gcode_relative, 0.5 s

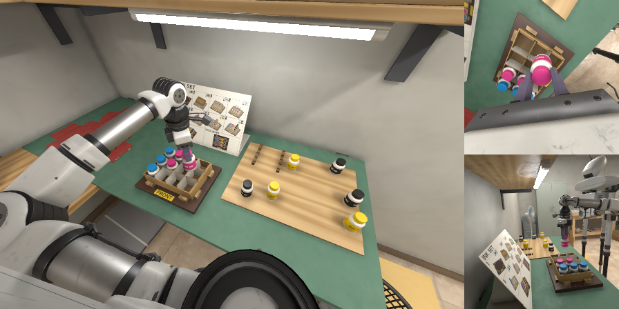R 609 272 203, -1 -1 -100, -82 -58 1, 35. Base. Head 14 46. Camera 249 19 622, 68 17 -72, 24 -97 0

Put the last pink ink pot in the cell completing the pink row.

G91 G1 X-20.1 Y101.0 Z-12.2 A-0.2 B-0.1 C0.0 S30.0
